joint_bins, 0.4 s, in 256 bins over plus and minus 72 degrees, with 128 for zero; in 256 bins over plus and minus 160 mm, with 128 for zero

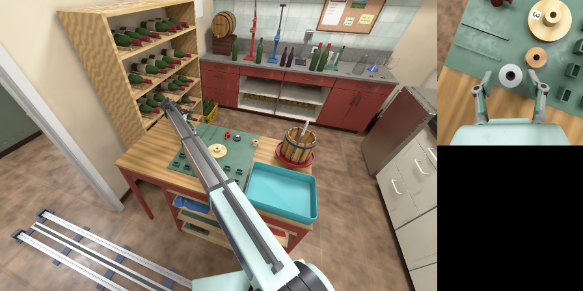R joints -19 88 262 262 -30 -102 113, 967 192 103, -6 -54 -84, -99 11 0, 64. Torso joints 623. Base. Camera 37 157 828, 72 -11 -69, -15 -99 0

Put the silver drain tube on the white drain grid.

128 128 128 128 128 128 128 63 128 128 128 128
